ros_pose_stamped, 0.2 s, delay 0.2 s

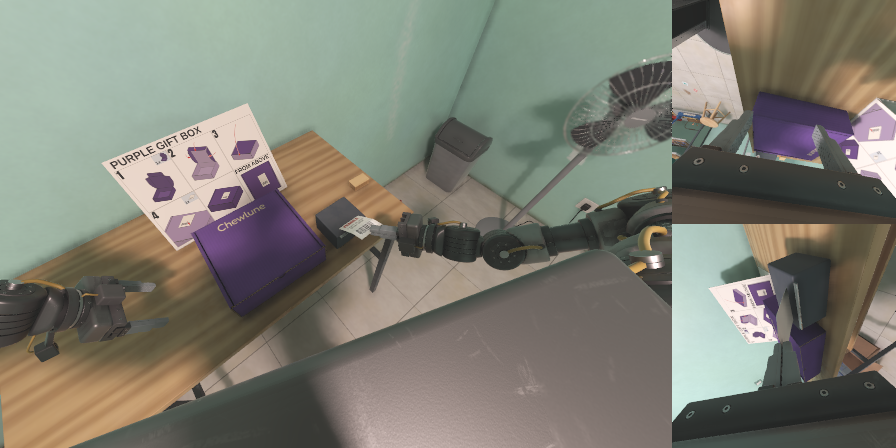R 425 -241 141, 64 69 -34, -35 -13 -93, 0. L 392 294 170, 16 -47 -87, 95 32 0, 84. Base. Camera 115 -24 716, 53 -18 -83, -33 -95 0
right_pose: {position: {x: 0.4249, y: -0.2414, z: 0.1415}, orientation: {x: -0.734, y: 0.363, z: -0.166, w: 0.549}}
right_gripper: {position: 0.0001}
left_pose: {position: {x: 0.3919, y: 0.2936, z: 0.1702}, orientation: {x: 0.566, y: 0.783, z: -0.150, w: 0.212}}
left_gripper: {position: 0.0835}
base: {forward: 0.0000, left: 0.0000, turn_left: 0.000}

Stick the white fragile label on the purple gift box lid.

right_pose: {position: {x: 0.4001, y: -0.2498, z: 0.1979}, orientation: {x: -0.735, y: 0.362, z: -0.165, w: 0.549}}
right_gripper: {position: 0.0000}
left_pose: {position: {x: 0.3934, y: 0.2943, z: 0.1692}, orientation: {x: 0.565, y: 0.783, z: -0.151, w: 0.211}}
base: {forward: 0.0001, left: 0.0000, turn_left: 0.000}
